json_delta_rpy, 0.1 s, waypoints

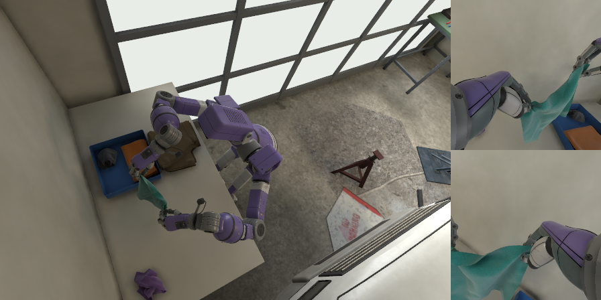R 608 -35 448, 37 9 -92, 93 0 37, 0, tips 16 44 122, 22 55 125, 4 54 125, -13 51 122. L 593 133 377, 3 -71 -70, -99 8 -14, 0, tips 16 -45 122, 21 -58 125, 4 -56 124, -13 -53 122. Base. Camera 680 404 1469, -38 -30 -87, -79 59 15

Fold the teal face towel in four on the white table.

{"right": {"position": {"x": -0.6, "y": -0.2, "z": -0.4}, "thumb": {"thumb_x": 1.6, "thumb_y": 17.8, "thumb_z": -8.4}, "index": {"index_x": -1.7, "index_y": -14.0, "index_z": -6.1}, "middle": {"middle_x": -0.3, "middle_y": -4.2, "middle_z": -2.0}, "ring": {"ring_x": 0.0, "ring_y": -0.1, "ring_z": 0.0}}, "left": {"position": {"x": 0.0, "y": -0.1, "z": -0.9}, "thumb": {"thumb_x": 1.0, "thumb_y": -13.0, "thumb_z": -5.0}, "index": {"index_x": -1.0, "index_y": 10.0, "index_z": -3.0}, "middle": {"middle_x": -0.4, "middle_y": 3.2, "middle_z": -1.9}, "ring": {"ring_x": 0.0, "ring_y": 0.1, "ring_z": 0.0}}, "base": {"forward": 0.3, "left": 0.4, "turn_left": 0.0}}
